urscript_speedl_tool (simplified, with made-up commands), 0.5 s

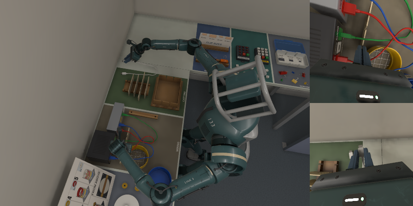R -155 1136 997, -67 74 -1, -2 0 100, 16. L -126 1165 385, 6 94 33, 98 0 -18, 2. Base. Camera 1221, 3 87 50, 100 -4 0

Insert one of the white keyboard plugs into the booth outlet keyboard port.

right: speedl(in_tool([0.110, 0.024, -0.212, -0.04, 0.11, 0.04]), a=5)
right: rq_move(255)
left: speedl(in_tool([0.000, 0.000, 0.000, 0.00, 0.00, 0.00]), a=5)
left: rq_move(254)
set_base([0.000, 0.000, 0.000])
